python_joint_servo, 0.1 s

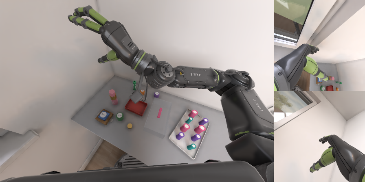R joints 82 32 -74 130 -26 -33 100, 379 114 532, 48 86 -18, 0 21 98, 96, tips 15 -12 123, 24 105 124, 6 106 125, -10 41 66, -21 39 60. L joints 108 137 -46 125 113 -85 96, 192 475 513, 78 -48 -40, -36 -87 34, 96, tips 15 12 123, 21 -106 124, 4 -106 125, -13 -107 122, -28 -104 102. Torso joints 455. Base. Head -3 50. Camera 97 -2 640, 65 -4 -76, -6 -100 0
right.servo_j([1.424, 0.550, -1.288, 2.268, -0.447, -0.579, 1.743])
right.gripper.move(0.096)
right.move_thumb(0.015, -0.012, 0.123)
right.move_index(0.024, 0.105, 0.124)
right.move_middle(0.006, 0.106, 0.125)
right.move_ring(-0.010, 0.041, 0.066)
right.move_little(-0.021, 0.039, 0.060)
left.servo_j([1.890, 2.385, -0.807, 2.183, 1.965, -1.477, 1.671])
left.gripper.move(0.096)
left.move_thumb(0.015, 0.012, 0.123)
left.move_index(0.021, -0.106, 0.124)
left.move_middle(0.004, -0.106, 0.125)
left.move_ring(-0.013, -0.107, 0.122)
left.move_little(-0.028, -0.104, 0.102)
torso.move(0.455)
base.move(0.000, 0.000, 0.000)
head.move(-0.057, 0.864)

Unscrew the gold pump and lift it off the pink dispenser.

right.servo_j([1.363, 0.510, -1.320, 2.273, -0.296, -0.844, 1.915])
right.move_index(0.024, 0.106, 0.124)
right.move_middle(0.005, 0.106, 0.125)
left.servo_j([1.883, 2.379, -0.797, 2.177, 1.967, -1.481, 1.674])
torso.move(0.452)
head.move(-0.054, 0.863)
